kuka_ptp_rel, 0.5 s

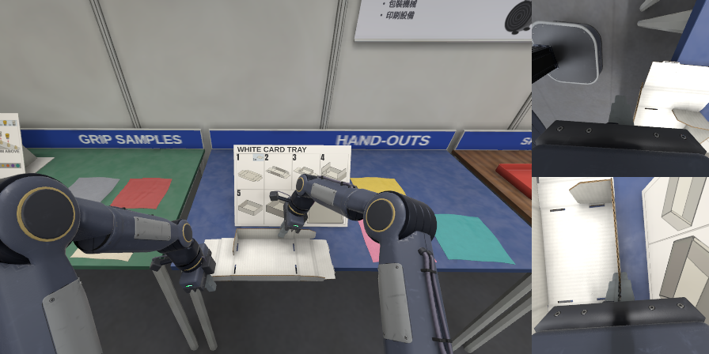R joints -3 64 8 58 -8 58 -79, 628 -54 835, 0 35 -94, 100 0 0, 2. L joints -7 33 -10 112 1 36 88, 426 154 847, -1 -27 -96, 100 0 -1, 0. Torso joints 483. Base. Camera 60 0 1511, 80 0 -61, 0 -100 0

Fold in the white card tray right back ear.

R: GRIP(0.0)
L: PTP_REL {A1 1.75, A2 1.43, A3 1.46, A4 0.17, A5 -1.09, A6 -1.74, A7 0.47}
L: GRIP(0.2)
